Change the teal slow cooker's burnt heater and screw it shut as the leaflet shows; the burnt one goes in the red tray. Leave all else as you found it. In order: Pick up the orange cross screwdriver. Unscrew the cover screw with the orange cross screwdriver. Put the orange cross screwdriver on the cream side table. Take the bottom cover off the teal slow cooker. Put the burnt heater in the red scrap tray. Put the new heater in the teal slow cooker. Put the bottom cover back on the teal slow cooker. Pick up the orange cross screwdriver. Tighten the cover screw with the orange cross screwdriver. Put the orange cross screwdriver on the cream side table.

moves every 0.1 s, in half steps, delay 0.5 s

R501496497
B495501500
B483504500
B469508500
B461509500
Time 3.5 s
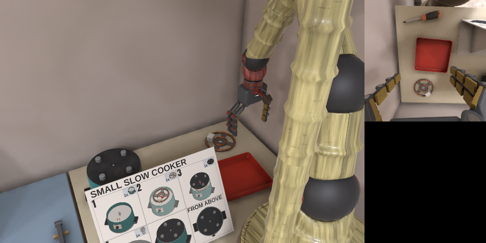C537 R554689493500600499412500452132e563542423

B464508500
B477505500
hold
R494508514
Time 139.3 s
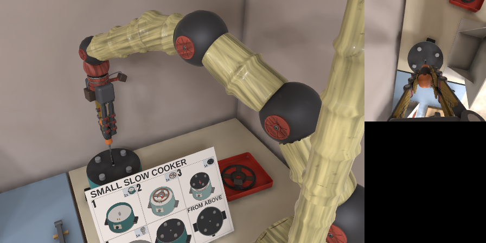C537 R430670471497600497573501432031e509566408

R504510500500540500500
R506506499500588500500
R506506499500614500500
R505504497500620500500
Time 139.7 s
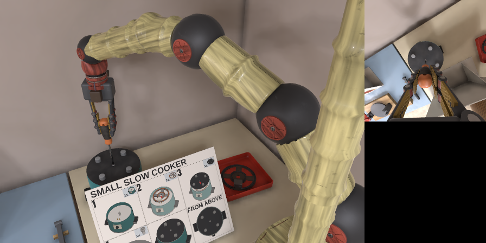C537 R430670472499600495600502507031e507569409

R505504497500620500500
R505504497500620500500
R505504497498620501500
R505504497498620501500
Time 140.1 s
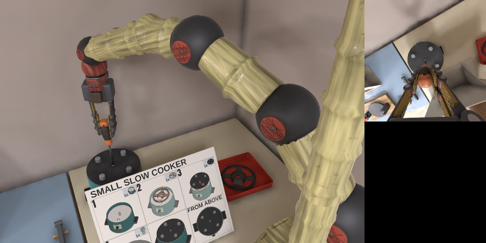C537 R430671472498600496600501490031e507569409

R504504496498618501500
R504504496500612500500
R504504496500574500500
hold
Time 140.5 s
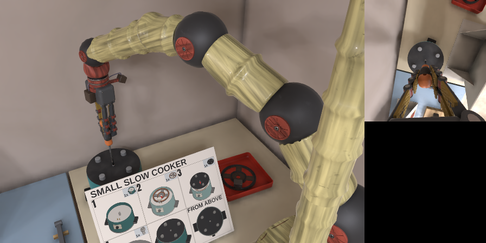C537 R430671471496600499560501420031e509567407

hold
hold
R504504498500534500500
R503504496500566500500
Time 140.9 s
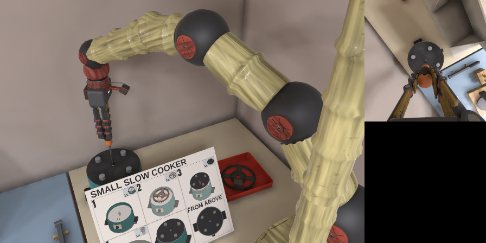C537 R430671471496600502483501401031e509565406

R503504496500582500500
R503504496500578500500
R504504498498552501500
R504504498498524501500
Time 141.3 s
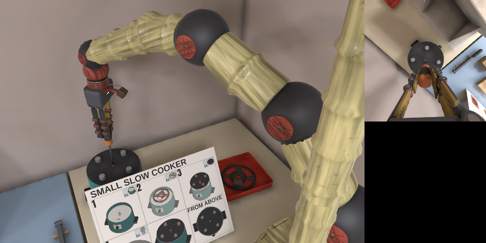C537 R430671471496600502471501404031e509565406

hold
R504504496501504502500
hold
R504504498
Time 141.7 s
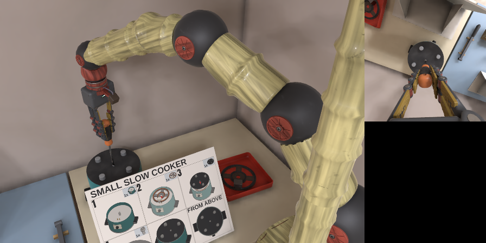C537 R430671471498600504430502429031e508565405

R502504499498506501500
R502504499498522501500
R504504498500538500500
R503504496501532502500
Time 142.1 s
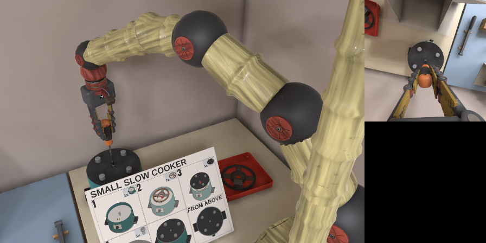C537 R430671471498600504424501436031e508565405

hold
hold
hold
R504494498501500502500
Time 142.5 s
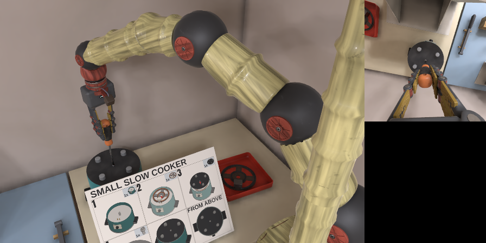C537 R430671471499600504421501439031e508566405

R509482500500496500500
R529466508498492501500
R557448516497488499500
R590454524495482498500
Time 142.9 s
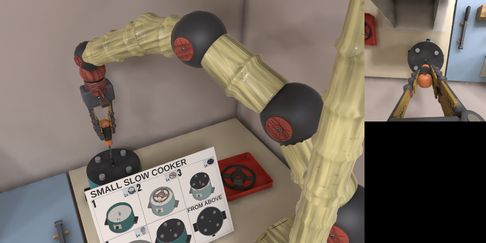C537 R430671471499600505414502450031e508566405

R614474530493478495500
R623488534492474493500
R619494532493472490500
R617498528493470490500
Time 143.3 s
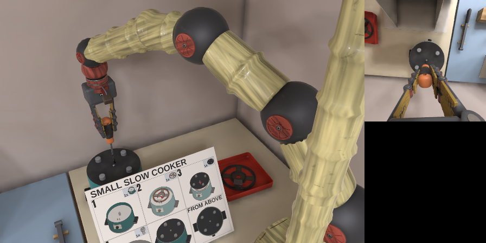C537 R432668472499600504416501446031e510564405

R616500522493468490500
R617500519493466490500
R617502515494466488500
R615504511494464488500
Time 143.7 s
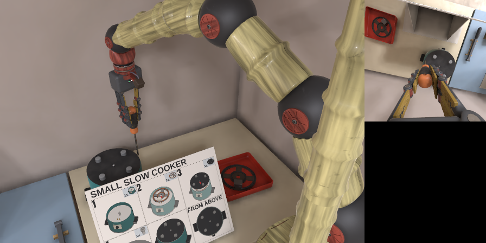C537 R455663477501600499426500433031e521556406

R615508505495462487500
R613510501495462487500
R612512495495462487500
R611514489496462484500
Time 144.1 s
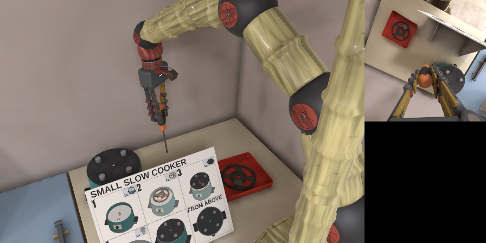C537 R478664481507600495443500418031e531552407

R613518483496462484500
R612520477499460485500
R613522474499460485500
R613524467501462484500
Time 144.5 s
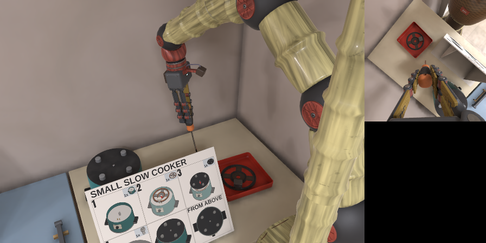C537 R501666482517598495466501406031e539548407

R613528463502464486500
R613532458502462486500
R614534456502464486500
R615538453503466487500
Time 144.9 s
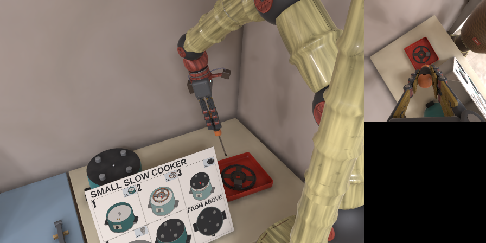C537 R523670478527596499493501400031e546545403

R614542451503468487500
R611548448505468488500
R608554448505470488500e526506489
R602562448504474491500e524514503
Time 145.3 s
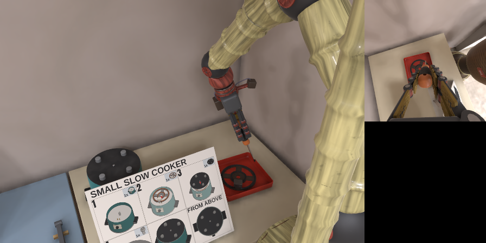C537 R546677470535593507520501402031e553541395

R591568454504476491500
R572574461504480491500
R550570470504484494500
R528564479503490496500
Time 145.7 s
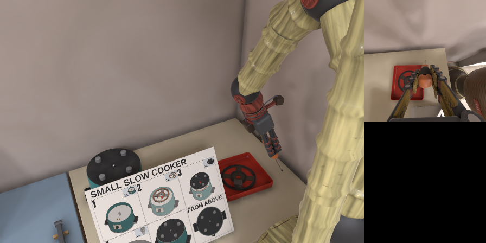C537 R569686459539590518541501409031e561539388

R510552488502492499500
R496534488501496502500
R488522486498498505500
R480522479494500510500
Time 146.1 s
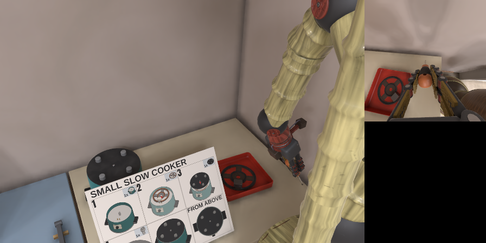C537 R586701450540588527555500417031e566544388

R474530475489500514500
R472538476488500515500
R470546477486500516500
R472552476487500518500
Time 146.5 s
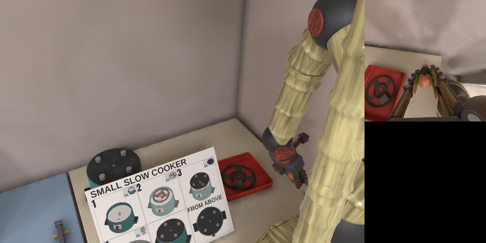C537 R587710447540587529559500419031e567552390

R474556480488500520500
R479558481488500520500
R483556484487500518500
R489552488488500517500
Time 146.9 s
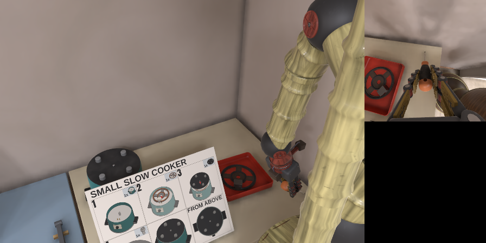C537 R582716443533591524559500419031e566554392

R493548490489500514500
R496538493491500513500
R498528496494500510500
R501514497
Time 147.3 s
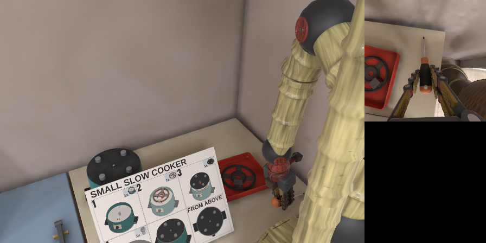C537 R577728439522596516559500419031e566560401

hold
hold
hold
hold
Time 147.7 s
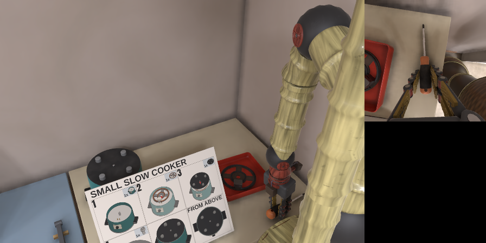C537 R575737438513599509559500419031e568566409

R500500496
hold
hold
hold
hold
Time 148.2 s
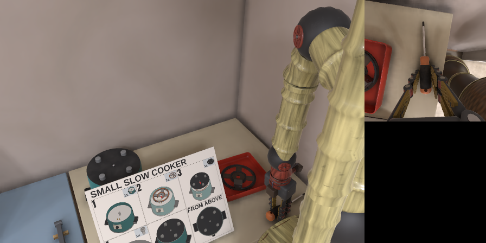C537 R575739438511599509559500419031e569568411

R499498498498500501529
hold
hold
hold
hold
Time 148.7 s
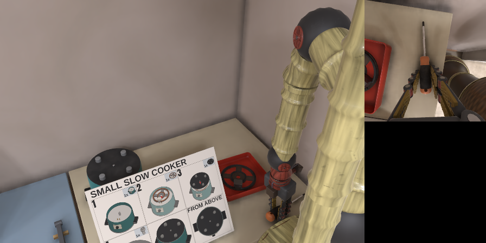C537 R575739438512599509559500419031e569568411

hold
R502498499
hold
hold
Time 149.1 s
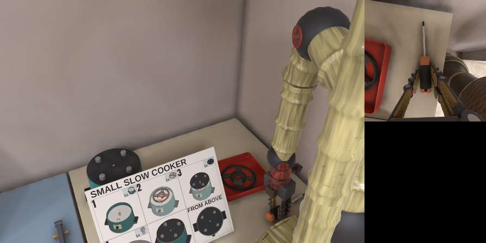C537 R575739438512599508559500419032e569568412

hold
R501478497
R501442497
R498410501
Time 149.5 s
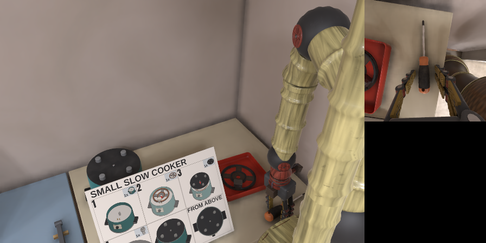C537 R575739438511599508559500419060e569568412

R497394504
R497396504
R498404505
R497420504e499432476
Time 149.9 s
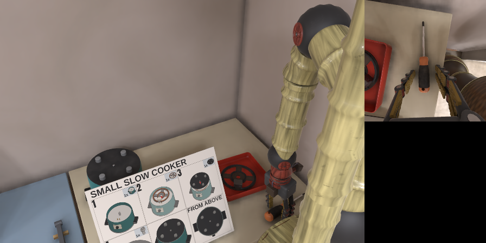C537 R575737438511599508559500419060e569567412

R497436504
R496454500
hold
R499494498
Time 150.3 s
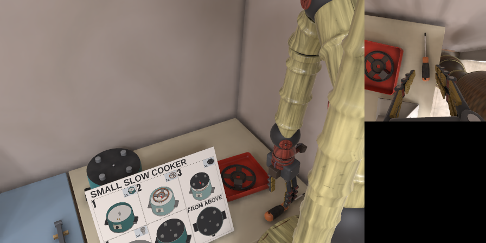C537 R574716439511599509559501419060e569548410

hold
hold
hold
hold
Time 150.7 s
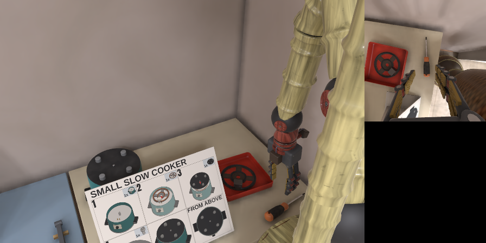C537 R574704440511599508559500419060e569536404

hold
hold
hold
hold
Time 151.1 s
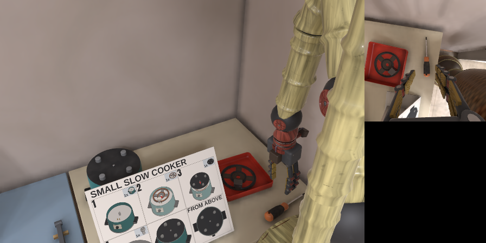C537 R574704440511599508559500419060e569536404

hold
hold
hold
hold
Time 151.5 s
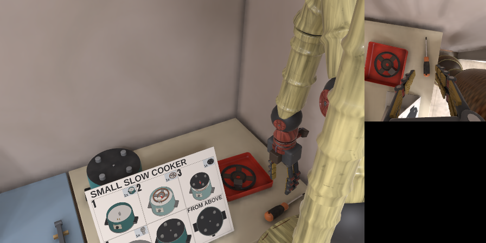C537 R574704440511599508559500419060e569536404

hold
